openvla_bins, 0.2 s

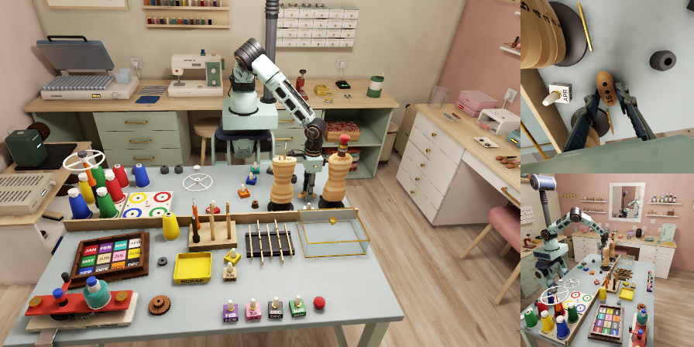R 193 72 1298, -2 82 57, -14 -56 82, 36. Base. Camera 1683, 3 -82 -57

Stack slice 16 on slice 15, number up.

126 106 111 128 128 128 57 128 128 128
